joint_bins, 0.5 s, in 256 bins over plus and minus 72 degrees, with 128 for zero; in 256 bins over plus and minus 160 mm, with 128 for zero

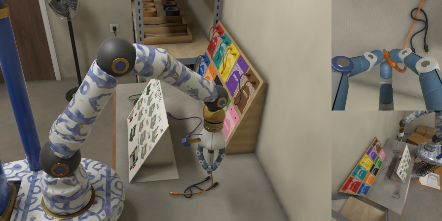R joints -5 25 4 102 -10 55 -57, 547 40 188, -3 -11 -99, 30 95 -12, 9, tips 0 -14 146, 12 6 148, -10 5 149. Torso joints 584. Base. Camera 305 -724 963, 10 81 -57, 99 -13 -1

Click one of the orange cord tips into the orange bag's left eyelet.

123 115 132 134 100 117 96 1 128 128 128 128 128 128 128 128 128 128 128 128 128
